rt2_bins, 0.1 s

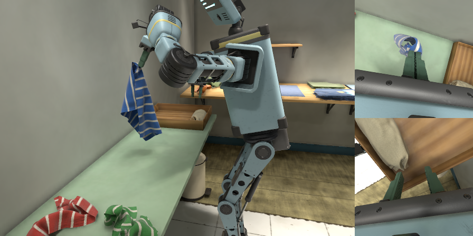R 317 -309 141, 5 12 -99, 95 -30 1, 45. L 417 312 427, 50 0 -87, 5 -100 4, 2. Base. Camera -32 1307 548, 27 -91 -32, -96 -28 -3

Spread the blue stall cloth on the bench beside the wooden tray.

0 137 140 130 131 127 123 150 128 125 128 124 128 135 255 128 128 128
